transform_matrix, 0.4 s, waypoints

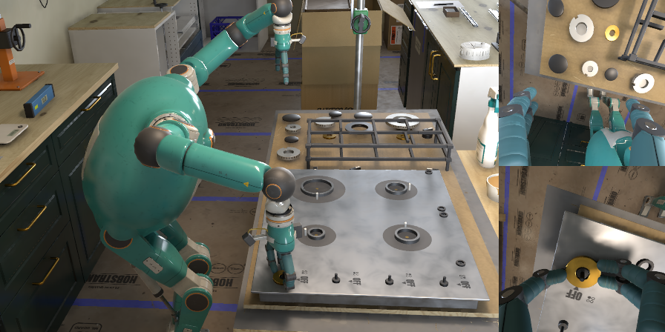R 322 -694 61, 1 -6 -100, -17 98 -6, 39, tips 0 -28 130, 12 27 130, -12 28 130. L 446 242 231, 0 1 -100, 0 -100 -1, 126, tips 0 75 145, 12 -74 147, -12 -74 147. Base. Camera 211 -1714 868, 4 89 -45, 100 -7 -5
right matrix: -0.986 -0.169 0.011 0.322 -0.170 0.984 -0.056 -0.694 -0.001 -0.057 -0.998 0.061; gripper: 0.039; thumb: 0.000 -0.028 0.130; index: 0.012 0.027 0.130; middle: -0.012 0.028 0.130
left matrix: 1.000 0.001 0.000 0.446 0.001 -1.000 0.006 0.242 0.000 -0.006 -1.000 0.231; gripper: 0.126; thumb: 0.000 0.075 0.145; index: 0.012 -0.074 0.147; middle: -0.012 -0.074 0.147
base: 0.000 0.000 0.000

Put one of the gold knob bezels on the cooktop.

right matrix: -0.985 -0.170 0.011 0.322 -0.170 0.984 -0.056 -0.694 -0.001 -0.057 -0.998 0.061; gripper: 0.045; thumb: 0.000 -0.032 0.130; index: 0.012 0.030 0.130; middle: -0.012 0.031 0.131
